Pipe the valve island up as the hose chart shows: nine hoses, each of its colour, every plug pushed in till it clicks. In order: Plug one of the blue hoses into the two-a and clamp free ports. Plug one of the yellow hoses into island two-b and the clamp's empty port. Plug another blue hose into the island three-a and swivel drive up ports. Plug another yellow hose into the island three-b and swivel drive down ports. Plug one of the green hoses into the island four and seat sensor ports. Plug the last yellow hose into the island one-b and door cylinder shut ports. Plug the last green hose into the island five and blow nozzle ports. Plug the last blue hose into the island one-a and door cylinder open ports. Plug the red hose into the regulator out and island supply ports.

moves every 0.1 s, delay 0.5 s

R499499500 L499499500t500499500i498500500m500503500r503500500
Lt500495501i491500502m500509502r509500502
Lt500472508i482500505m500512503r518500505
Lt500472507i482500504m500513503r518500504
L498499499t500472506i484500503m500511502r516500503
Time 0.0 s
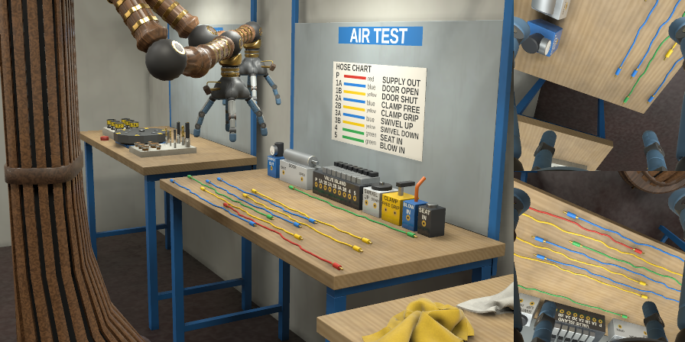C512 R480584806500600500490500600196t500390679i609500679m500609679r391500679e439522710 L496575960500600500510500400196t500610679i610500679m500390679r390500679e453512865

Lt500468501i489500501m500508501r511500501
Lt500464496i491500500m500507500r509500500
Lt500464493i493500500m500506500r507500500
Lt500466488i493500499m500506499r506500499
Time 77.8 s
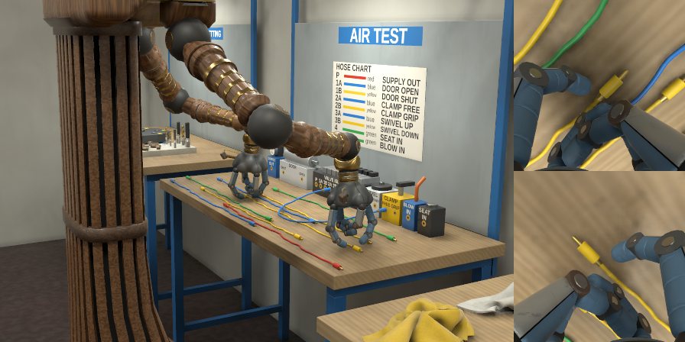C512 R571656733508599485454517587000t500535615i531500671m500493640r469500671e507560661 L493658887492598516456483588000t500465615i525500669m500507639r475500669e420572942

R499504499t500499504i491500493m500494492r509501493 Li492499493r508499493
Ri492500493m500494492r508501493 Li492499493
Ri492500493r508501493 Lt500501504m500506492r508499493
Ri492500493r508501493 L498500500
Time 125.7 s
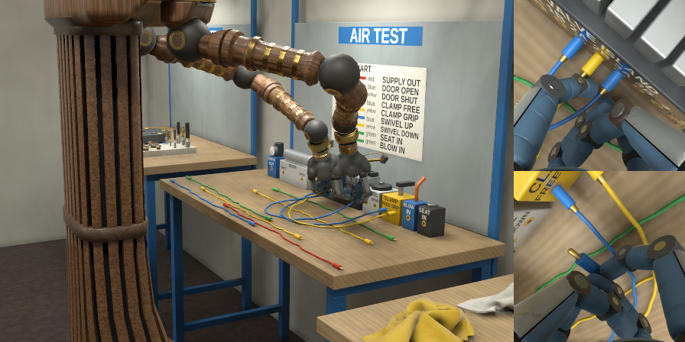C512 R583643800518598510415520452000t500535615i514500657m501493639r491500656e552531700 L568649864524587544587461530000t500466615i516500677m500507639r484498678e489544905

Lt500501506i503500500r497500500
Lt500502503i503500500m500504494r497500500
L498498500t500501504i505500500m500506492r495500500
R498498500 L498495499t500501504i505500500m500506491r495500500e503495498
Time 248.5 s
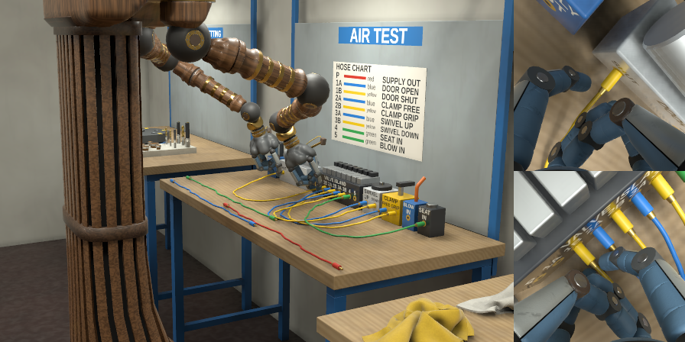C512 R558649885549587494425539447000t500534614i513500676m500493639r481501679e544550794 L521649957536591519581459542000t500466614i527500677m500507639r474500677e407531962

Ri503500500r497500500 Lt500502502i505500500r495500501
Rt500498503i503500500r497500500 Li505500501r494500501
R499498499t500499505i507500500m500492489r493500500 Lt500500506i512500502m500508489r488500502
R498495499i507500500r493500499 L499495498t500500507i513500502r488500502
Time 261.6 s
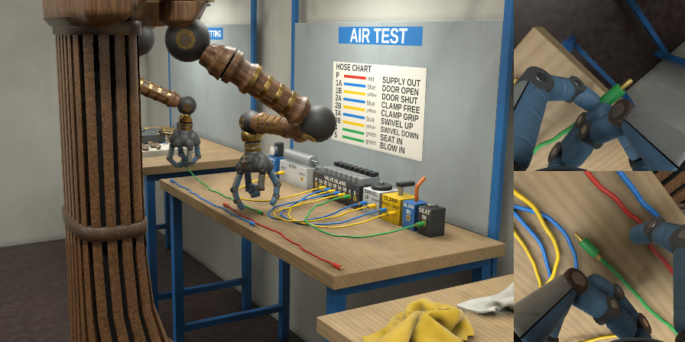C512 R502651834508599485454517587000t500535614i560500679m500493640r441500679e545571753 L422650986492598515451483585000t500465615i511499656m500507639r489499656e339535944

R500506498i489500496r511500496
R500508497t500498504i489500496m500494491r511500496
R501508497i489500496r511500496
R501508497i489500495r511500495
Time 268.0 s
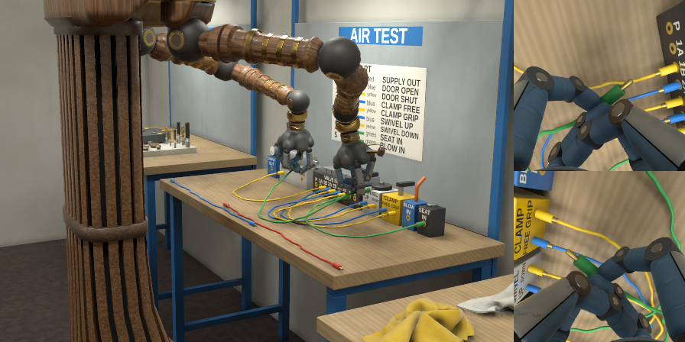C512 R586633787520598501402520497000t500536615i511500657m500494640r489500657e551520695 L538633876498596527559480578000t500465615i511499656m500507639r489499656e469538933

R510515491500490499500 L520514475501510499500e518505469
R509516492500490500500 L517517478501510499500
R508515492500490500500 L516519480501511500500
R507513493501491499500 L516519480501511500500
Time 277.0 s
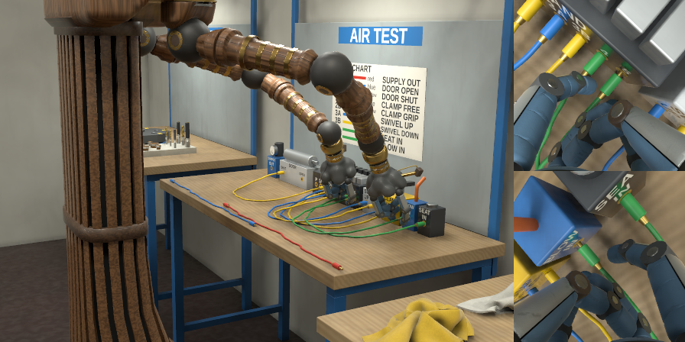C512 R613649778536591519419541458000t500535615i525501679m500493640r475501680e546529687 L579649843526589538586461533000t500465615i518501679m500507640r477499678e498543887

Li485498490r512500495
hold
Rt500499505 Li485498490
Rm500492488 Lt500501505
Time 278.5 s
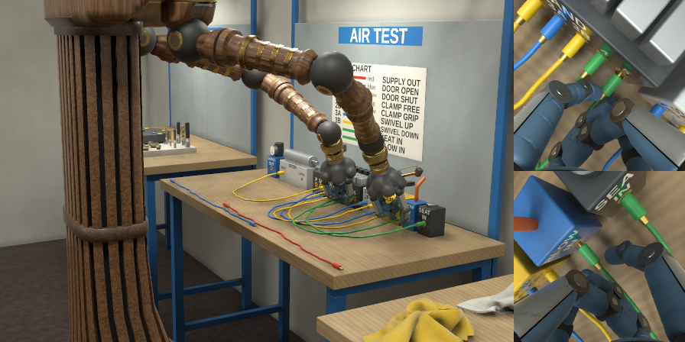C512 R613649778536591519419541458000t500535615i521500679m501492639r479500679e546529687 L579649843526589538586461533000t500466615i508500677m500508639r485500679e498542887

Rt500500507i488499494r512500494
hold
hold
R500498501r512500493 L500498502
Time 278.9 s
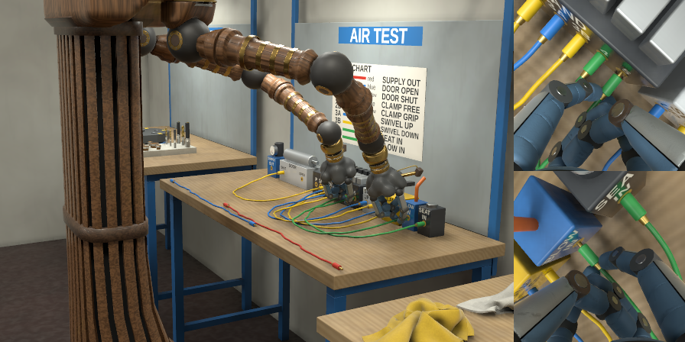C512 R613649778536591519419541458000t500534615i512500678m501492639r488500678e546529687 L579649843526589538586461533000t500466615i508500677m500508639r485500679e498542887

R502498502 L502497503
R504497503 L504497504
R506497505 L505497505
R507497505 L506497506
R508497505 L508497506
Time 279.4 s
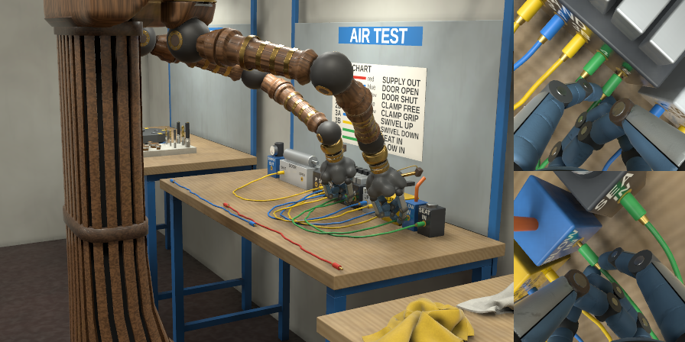C512 R613649778536591519419541458000t500535615i512500678m501492639r489500678e546529686 L579649843526589538586461533000t500466615i508500677m500508639r485500679e498542887

R509496506 L509497507
R510496507 L509497508
R511496508 L510497509t500500507i491511494
R512496508 L511497509i485511490
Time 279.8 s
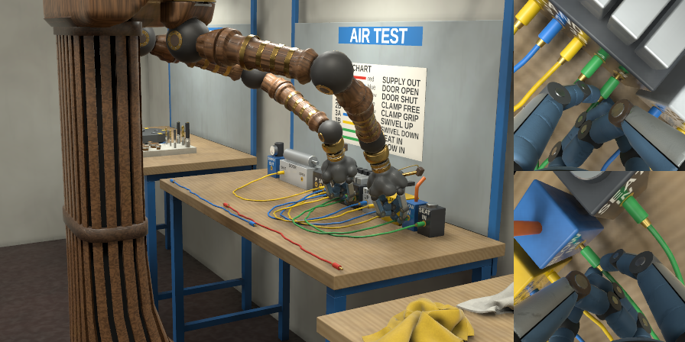C512 R614649779536591519419541458000t500535615i512504678m501493639r489504678e546529688 L580649844525589538586461533000t500466615i508496677m500508639r485495679e498542887

R511497507 L511497509
R510497506t500499505 L510498508
Lt500501505
R508498506 Li485512490
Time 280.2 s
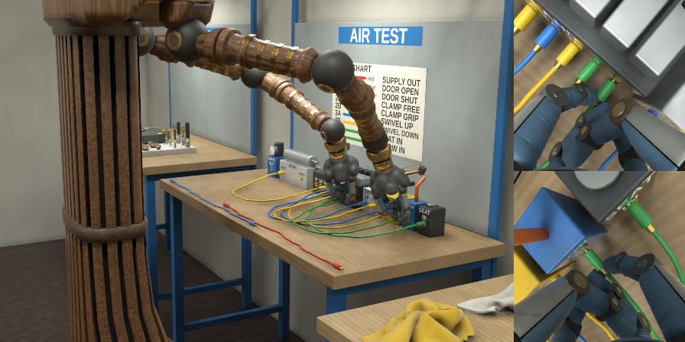C512 R615648780535592518418540458000t500535615i512509678m501492639r489509678e548528690 L582648844525589538586462533000t500466615i508491676m500508639r485490679e498542887

hold
hold
R504499504m499496494 L504499505t500501504i494506497m500504494
R500499502i493491497r507492497 L500499503t500500505i496503498r507508497
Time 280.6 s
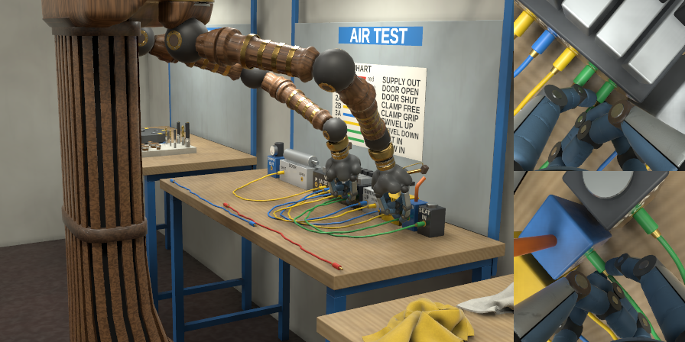C512 R617648781535592518418539458000t500535615i512513678m501493639r489512677e549528692 L583647845524589538587462533000t500465615i508489675m500507639r485488679e498542886

R495500499t500500507i493492497 L495500500
R491501496t500500506m500496494 L490501497t500500507
R489502495t500499503i492495496m500496494r507496496 L488501496t500500506r508505497
R490501496i492499496r508500496 L489501496t500501503i495498497m500504494r508501496
R492500497 L492500497
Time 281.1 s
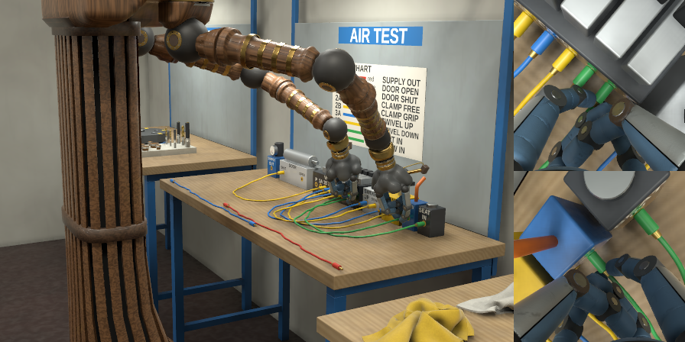C512 R617648781535592518418540458000t500534615i512513678m500492639r489512677e549528692 L583647845525589538587462533000t500466614i508488675m500508639r485487679e498542886

L494499498i495498497r508499496
Li496499497r507501496
Rt500500505i492502496r507502496 Lt500501504r507503496
Rt500500506i493499496r507499496 Lt500500505i503505500r497500500
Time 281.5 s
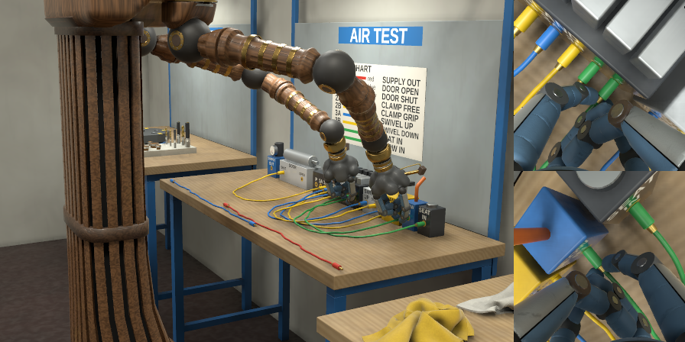C512 R615648780536591519419541458000t500535615i512505678m500493639r489505678e547528688 L581648845526589538586461533000t500465615i508493676m500507640r484495680e498543888

Rt500500507i493497496r507498496 Lt500500506
Rt500499506i493497496r507497496 Lt500500506i503503500m500504494r497497500
Rt500499503i493497496m500496494 Li503501500r497500500
Rt500498502i492498496r508498496 Lt500502503i503501500m500504494r497502500
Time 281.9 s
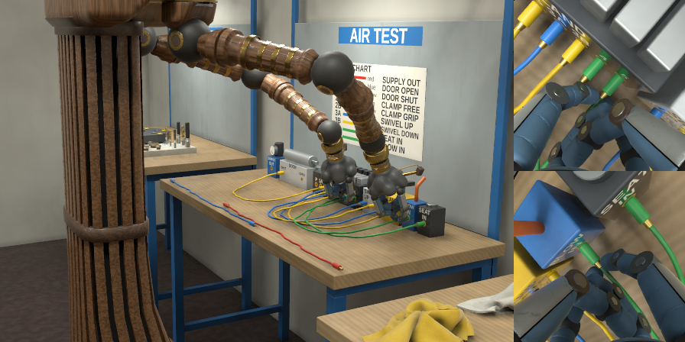C512 R614649779537591519419541458000t500534614i512503679m500492639r489504678e546529687 L580649844526589538586461533000t500466614i508495676m500507639r485496680e498543889

Li503500500r497503500
Li503500500r497503500
Lt500501504i503500500r497502500
Li503500500r497501500
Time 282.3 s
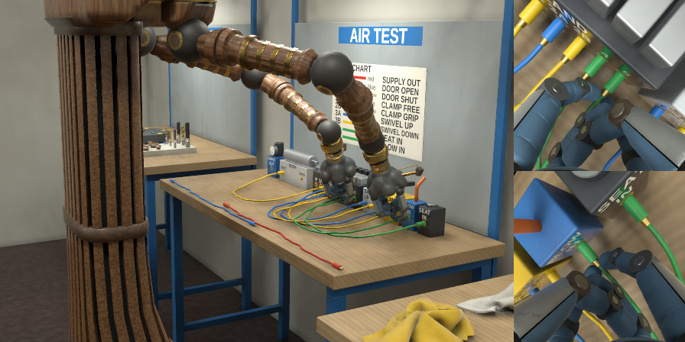C512 R613649779536591519419541458000t500535615i512500679m500493640r489501678e546529687 L579649844526589538586461533000t500465615i511499675m500507640r482496679e498543888

Lt500500505i503500500r497500500
Lt500500506i503500500r497500500
Lt500500507i503500500m500504494r497500500
Lt500500507i503500500r497500500
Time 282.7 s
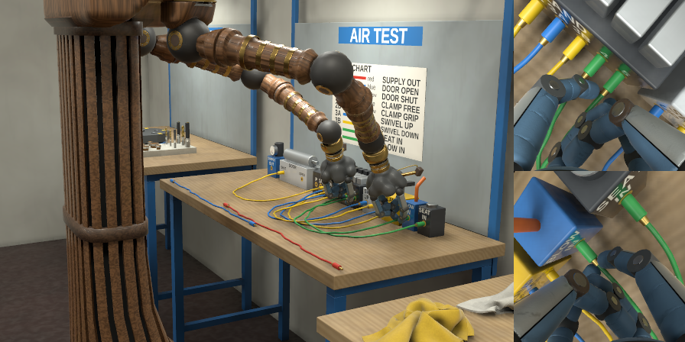C512 R613649778536591519419541458000t500534614i512498679m500492639r489499678e546529687 L579649843526589538586461533000t500466614i514500675m500507639r479499679e498543888

Ri503500500r497500500 Li503500500m500504494r497500500
Lt500502503i503500500m500504494r497500500
Ri503500500r497500500 Li503500500r497500500
Rt500500504i503500500m500496494r497500500 Li503500500r497500500
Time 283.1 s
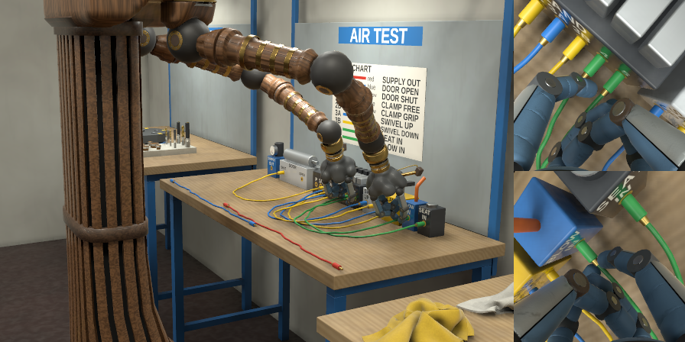C512 R613649778536591519419541458000t500533614i512498679m500492640r489499678e546529687 L579649844526589538586461533000t500466615i517500675m500507639r476500679e498543888

Rt500500505i503500500r497500500 Li503500500r497500500
Rt500500506i503501500r497500500 Li503500500r497500500
Rt500500506i503501500r497500500 Lt500500505i504500500r497500500
Rt500500507i503501500r497500500 Lt500500506i504500500m500504494r497500499
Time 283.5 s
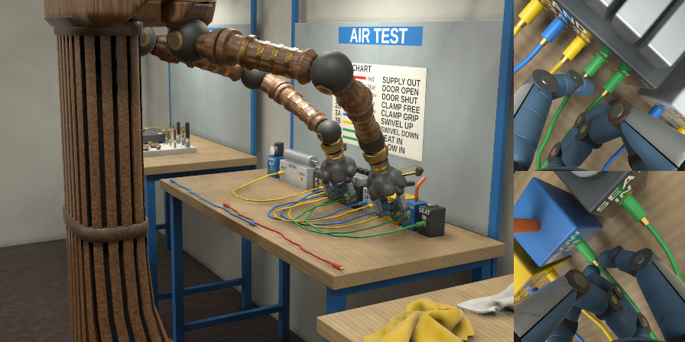C512 R613649778536591519419541458000t500534614i514499679m500492640r488500678e546529687 L579649844526589538586461533000t500465615i521500675m500507639r473500679e498543888

Ri503501500r497500500 Lt500500507i505500501r497500500
Rt500499503i503501500m500496494r497501500 Lt500500507i505500501r497500499
Ri503500500r497501500 Li506500501r497500499
Ri503500500r497500500 Lt500502503i506500502m500504494r497500499
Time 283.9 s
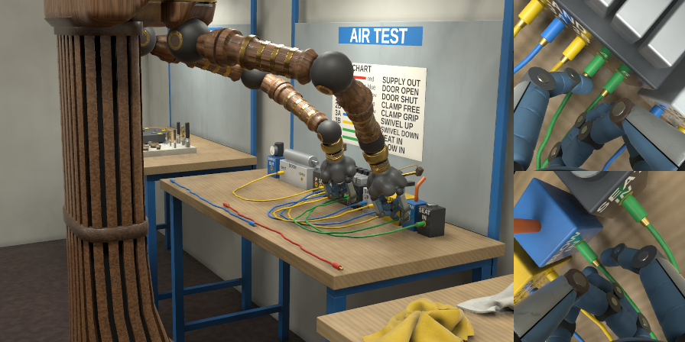C512 R613649779536591519419541458000t500534615i517499679m500492639r484499678e546529687 L579649844526589538586461533000t500466614i524500675m500507639r469500679e498543888

Ri503500500r497500500 Lt500502502i507500502r496500499
Rt500500507i507500500m500492489r493500500 Lt500501505i515500504m500508489r489500501
R498497500i507500500r493500500 L498496500t500500506i516500505r488500501
R497494500i507500500m500492489r493500500 L497492498t500500507i516501505r487500502e503494497
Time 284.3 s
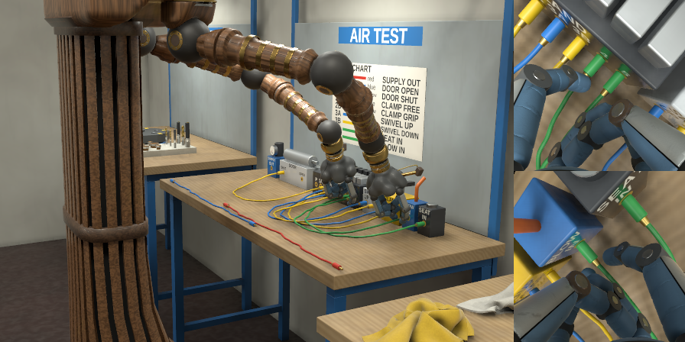C512 R613649779536591519419541458000t500535615i520500678m500493640r481500678e546529687 L579649843526589538586461533000t500465615i528500675m500507640r466500678e498543888

R496490499i507500499r493500499 L495485495500499500500i513500502r487500501
R495487498i507500499r492500499 L491479495i510500500r487500501
R492484498500501500500t500499505i509500499r491500500 L483478501499497500500i509500499r488500500
R488481500499502500500i510500501r489500501 L475478507499494500500i510500499r489500500
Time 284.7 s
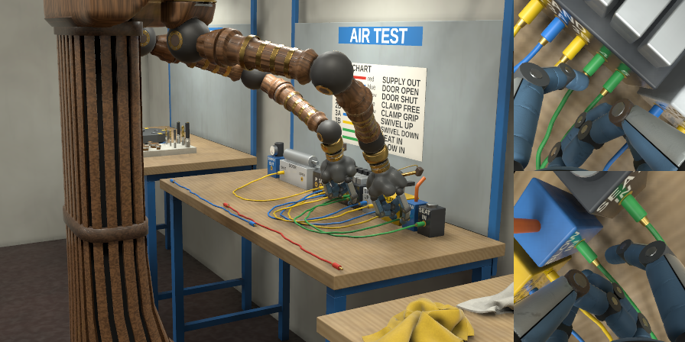C512 R613649778536591519419541458000t500534615i524500678m500493639r477500678e546529687 L579648843526589538586461533000t500466615i532500675m500507639r462500677e498543888

R484480501499504500500i512500502r488500502 L465481516498491500500t500501505i511500499
R479481501500506501500t500500506i512500502r488500502 L458484522498489501500
R474484502500509502500i512500501m500492488r488500501 L455486526498488501500e483496533
R470486503499511502500t500500507i512500500r488500501 L455489527498488501500t500500506i502500500e481496533
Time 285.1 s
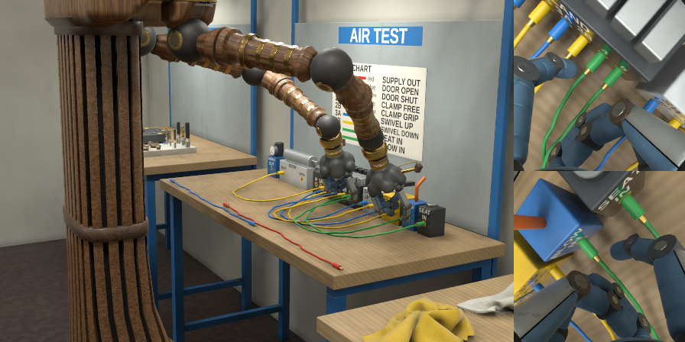C512 R612645778536591519419541458000t500535615i533500677m500493640r469500677e545526685 L577643842525589539586461534000t500465615i551500680m500507639r446500679e498539890

R467488504499512502500i512500500r488500500 L455493528497488501500m500508489e477500534
R465491505499512502500i512500500r488500500 L454496529497487501500t500500507e474503534
R464494506499512502500r491500500 L454499530498487501500
R464496507499513502500t500499505 L454502531498488501500
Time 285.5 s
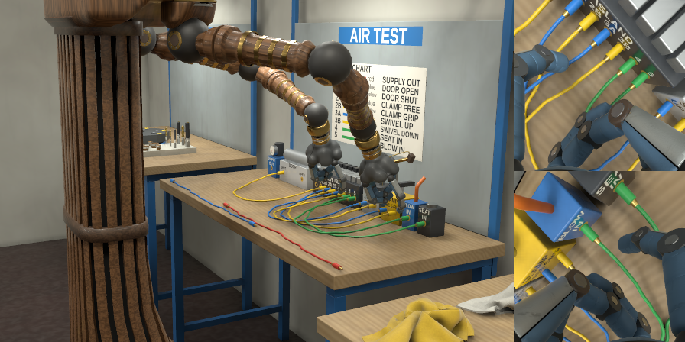C512 R605637778537591516416540463000t500534615i545500679m500492639r455500678e544522682 L563634848521590539581461545000t500466615i563500679m500507639r436500679e493536903

R464498508499513502500m500492488 L454503531498488501500
R463500508499512502500 L454502531498487501500
R463502508500513502500t500500506 L455502531498487501500e463503530
R462503508500513503500 L454502531498488500500e460502529
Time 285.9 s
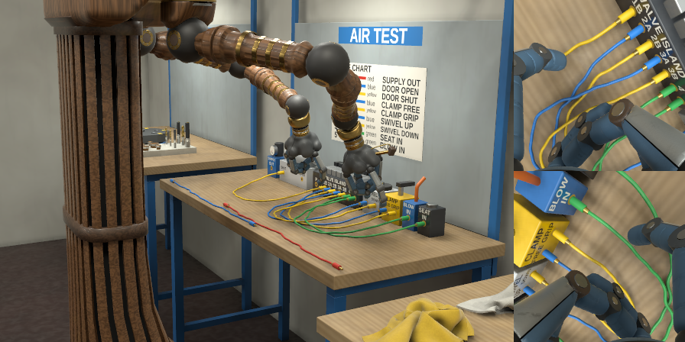C512 R592632779537593509410538478000t500535615i560500679m500492639r441500679e542524680 L544631860515591538571464560000t500465615i564500679m500508639r436500679e483535919

R462502508499512503500t500500507 L454502530497488500500e456502528
R463501508499512502500 L454502530497488500500
R463502508499513502500 L455502531498488500500
R463503508500513502500 L455502531498488501500
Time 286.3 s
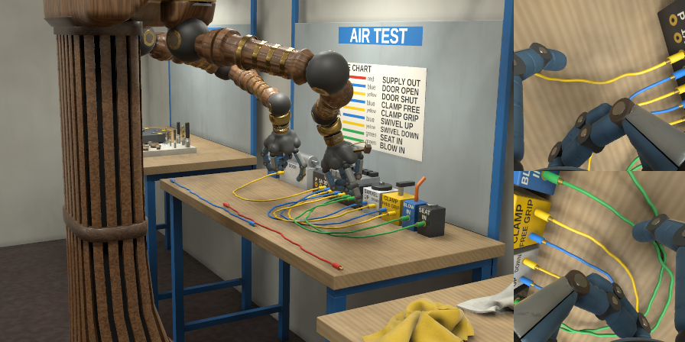C512 R576631782535594502407535496000t500534615i564500679m500492639r436500679e543530683 L524631874508593537559466573000t500465614i564500679m500508638r436500679e467538934

R463502508500513502500 L455502530498488500500
R463502508500513502500 L455502530498488500500
R463502507500512502500 L455501530498488499500m500507490
R463502507500512502500 L455501530498488499500
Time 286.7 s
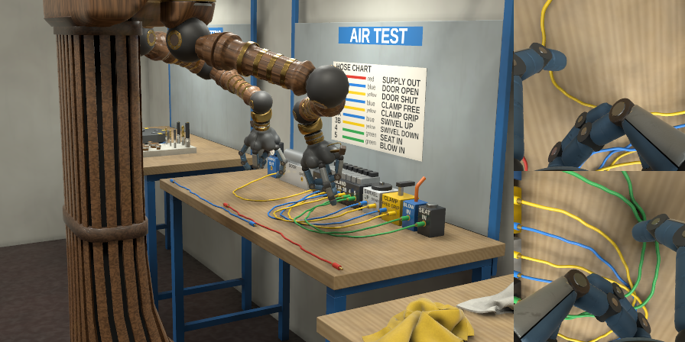C512 R560632785532595496406532514000t500535615i564500679m500492638r436500679e544539688 L505632888503594534544469584000t500465615i564500679m500508639r436500679e448538948

R463502507500513502500e499523520 L455501530498488499500
R464502507501513502500e507508524 L455501530499488499500
R464502507501512502500e514496528 L456501529499488498500
R464502507501512502500e516492531 L456501529498488498500
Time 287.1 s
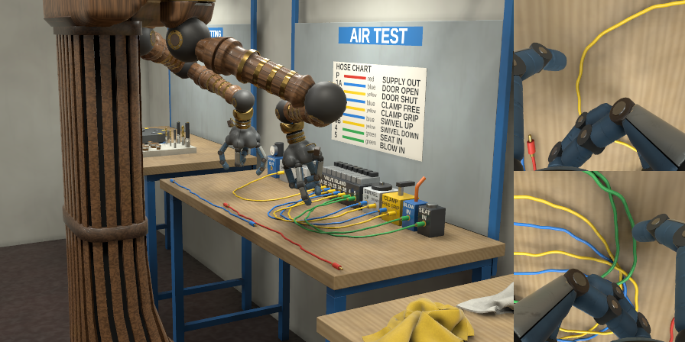C512 R544633789528596491410530533000t500535614i564500679m500492637r436500679e544550695 L485633901498595530528472592000t500465614i564500679m500508638r436500679e423538957

R464502506501513503500e511497529 L455501529498488499500
R466503506501513503500e507502527 L455501530499488499500
R468505505501512502500e504505525 L456501529499489498500
R471507504501512502500e503504523 L456501528499489498500
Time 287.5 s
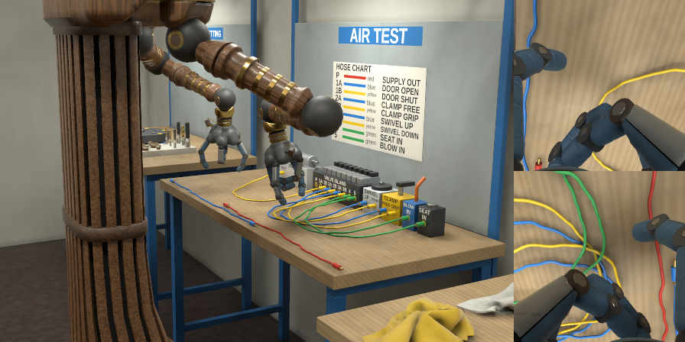C512 R528634792523596487418527550000t500535614i564500679m500492638r436500679e544558703 L466634915495596527510474596000t500465615i564500679m500508638r436500679e395534961

R475510503501512502500e503503519 L457502527498488498500
R479512503502512502500e497510511 L459504526498488498500
R483513502502512502500 L465509523499488498500
R486514501502511502500 L470514519500488498500
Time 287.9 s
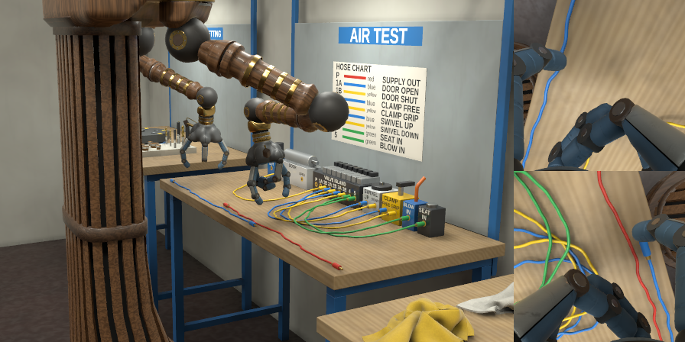C512 R512636796518597485429524566000t500535614i564500679m500492638r436500679e549557716 L446635929493597523491477597000t500465615i564500679m500508638r436500679e367527958

R489512501501509501500 L477517514500489498500
R491509501501507501500 L483516511500491498500e492501494
R493506500501505501500 L489512507500494499500e503492503
R496504499501503500500 L493507504500496499500e503492503
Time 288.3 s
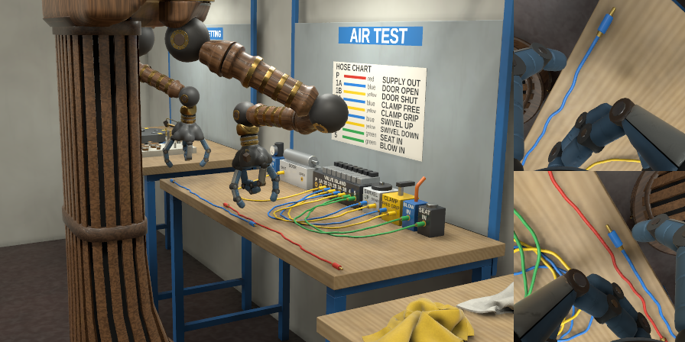C512 R501640798513598484442521579000t500535614i564500679m500492638r436500679e549561724 L428637942492598519473480594000t500465614i564500679m500508638r436500679e343521949

L497503501e502496502
R499500499 L498500499
hold
hold
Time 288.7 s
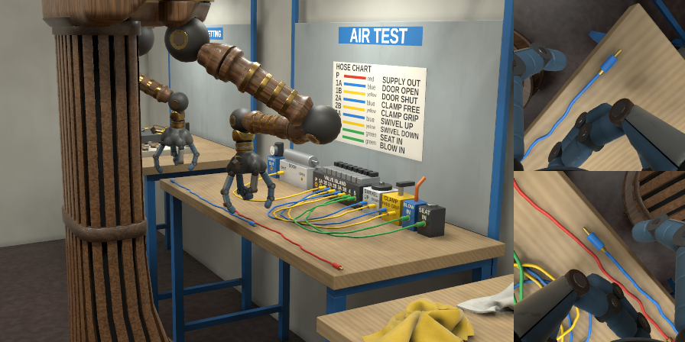C512 R495645799509598484453518587000t500535615i564500679m500492638r436500679e545568723 L417644949493598516458482589000t500465615i564500679m500508638r436500679e333522943

hold
hold
R500500498 L501499498
R501501497 L501499497
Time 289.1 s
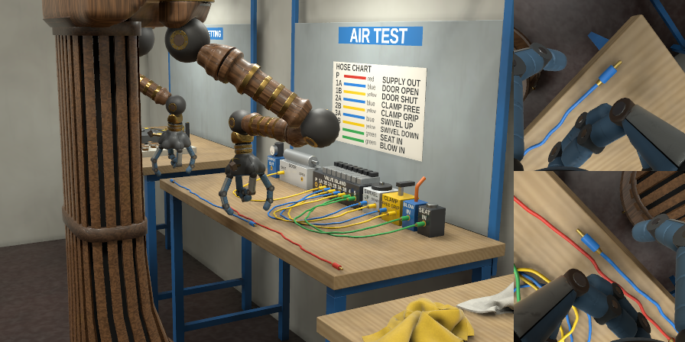C512 R494646800509598484456518588000t500535614i564500679m500492637r436500679e544570723 L415646950493598516454483587000t500465614i564500679m500508637r436500679e334519944

hold
hold
hold
R489500495499500503500
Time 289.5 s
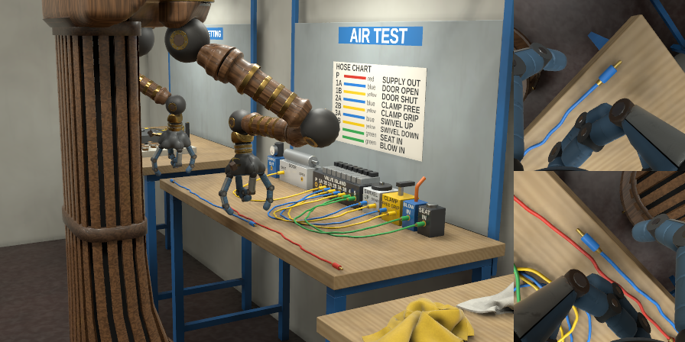C512 R494646800509598484456518588000t500535615i564500679m500492638r436500679e544570723 L415646950493598516454482587000t500465615i564500679m500508638r436500679e334519944

R479501490497499506500
R475503487496499507500
R475506487496499507500
R484511492498499505500 L500499499
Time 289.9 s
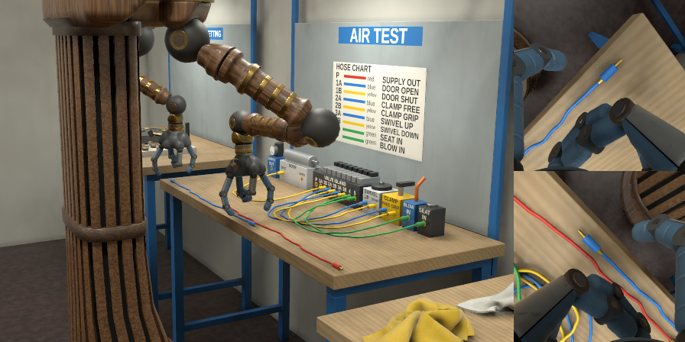C512 R495647799509598484456518588000t500535614i564500679m500492638r436500679e544569723 L416646950493598516454482587000t500465614i564500679m500508638r436500679e334519944

R494514497
R500512499
R501508499
R505504500
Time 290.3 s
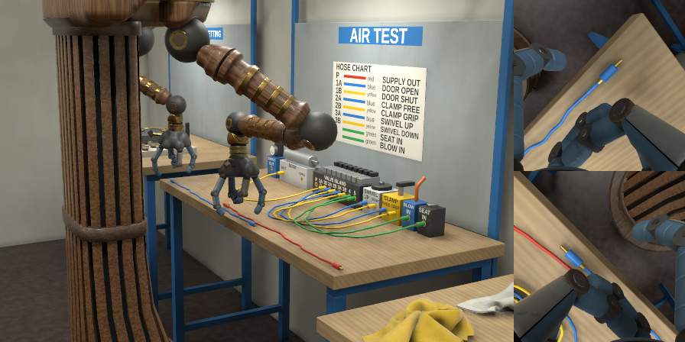C512 R486648795501598480453518587000t500535614i564500679m500492638r436500679e542572722 L416646950493598516454483587000t500465614i564500679m500508638r436500679e334519944

R509501499
R512500494r498500500
R513499488r497500500
R510492486r496499500
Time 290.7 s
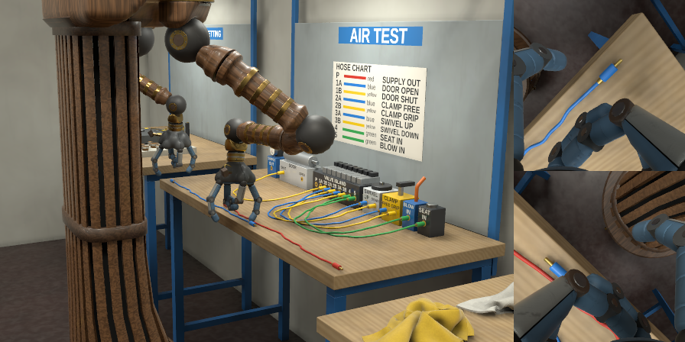C512 R483653794498598479452517586000t500535615i564500679m500492638r436500679e541574722 L416646950493598516454482587000t500465615i564500679m500508638r436500679e334519944

R507485490r498499500
R507486504502500497500r501500500
R509490517503500494500
R509496521503500493500
